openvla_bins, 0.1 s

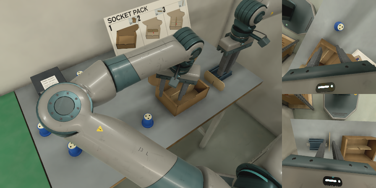R 344 -96 837, 0 63 77, -88 36 -30, 26. L 111 2 752, -3 51 86, -98 -19 8, 60. Base. Camera 694, 0 -63 -78

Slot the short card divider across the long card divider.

128 131 130 128 126 127 52 123 132 125 129 121 117 120 128 128 128
